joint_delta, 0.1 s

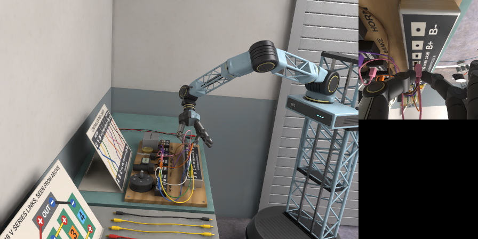R joints -14 71 -53 93 -87 -86 -50, 784 -73 933, 18 61 -77, -92 38 8, 5, tips 0 -15 175, 30 105 172, 0 13 178, -30 106 172. Torso joints 626. Base. Camera 1511 1387 1612, -39 -86 -32, -92 38 8

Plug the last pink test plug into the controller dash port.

R499500499502500501492495t500522489i500504497m500465481r500503498 B500500500
